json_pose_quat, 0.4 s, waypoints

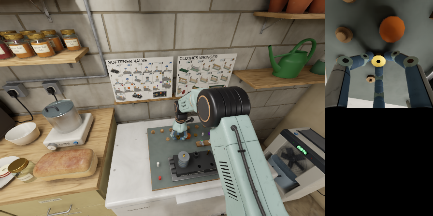R 568 14 29, 0 0 -100, -98 20 0, 26, tips 0 -21 147, 18 10 147, -18 11 147. Base. Camera 56 197 704, 77 -12 -63, -15 -99 0
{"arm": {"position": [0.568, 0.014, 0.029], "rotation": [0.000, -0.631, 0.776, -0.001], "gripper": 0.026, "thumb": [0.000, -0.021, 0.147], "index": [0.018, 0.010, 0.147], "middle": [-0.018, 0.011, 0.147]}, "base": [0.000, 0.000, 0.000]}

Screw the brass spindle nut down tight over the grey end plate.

{"arm": {"position": [0.568, 0.014, 0.030], "gripper": 0.010, "thumb": [0.000, -0.016, 0.145], "index": [0.012, 0.007, 0.144], "middle": [-0.013, 0.008, 0.144]}}
